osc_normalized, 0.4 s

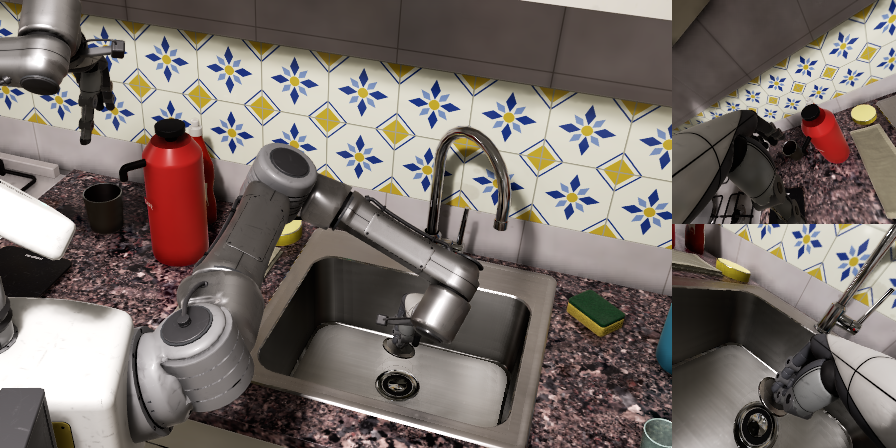R 497 -549 114, 17 15 -97, 98 -14 15, 0, tips 18 46 132, 25 52 133, 4 72 139, -11 54 131. L 559 -31 538, 0 0 -100, -100 0 0, 104, tips 9 10 133, 25 -112 135, 7 -113 135, -11 -113 131. Camera -651 -340 1143, 83 -6 -55, -5 -100 3

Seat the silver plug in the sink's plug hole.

[-0.050, -0.012, -0.281, -0.034, -0.023, 0.066, 1.00, 0.011, 0.052, -0.037, -0.007, -0.026, -0.016, 0.002, -0.008, -0.006, 0.000, 0.000, 0.000, 0.001, 0.002, 0.000, 0.000, 0.000, 0.000, -1.00, 0.000, 0.000, 0.000, 0.000, 0.000, 0.000, 0.000, 0.000, 0.000, 0.000, 0.000, 0.000]
